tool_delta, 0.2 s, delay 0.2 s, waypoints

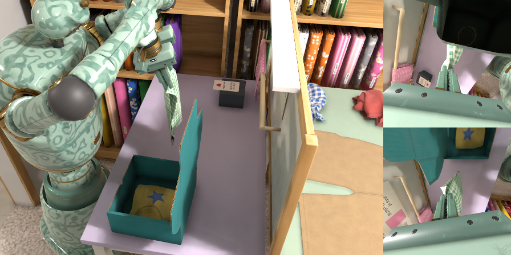R -70 573 840, 32 95 7, -95 32 -1, 4. L -75 573 941, 33 94 -8, -94 33 -1, 3. Base. Camera 944, 0 66 75, 100 0 0

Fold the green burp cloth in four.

R452474522500500502502 L449484512499500502498 B499500500
